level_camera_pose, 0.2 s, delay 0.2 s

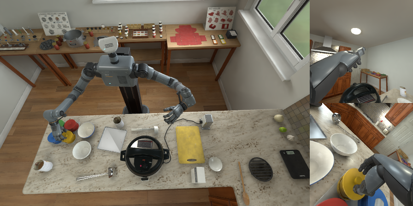R -795 1162 379, 0 100 -2, 20 -2 -98, 43, tips 17 14 123, 26 73 125, 6 74 124, -15 74 121. L 45 831 392, -87 41 -27, 8 66 74, 0, tips 67 -95 80, 27 -81 105, 6 -85 111, -16 -79 106. Base. Camera 1272, -1 86 51, 100 1 0
R301791345500600498520498402043t500500500i500500500m500500500r500500500 L511708348413541473508566574000t500500500i500500500m500500500r500500500 B500500500

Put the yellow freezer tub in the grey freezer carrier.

R306773347500600498520498402043t500503500i500503500m500503500r500502500 Li500500499m500500499r500501500
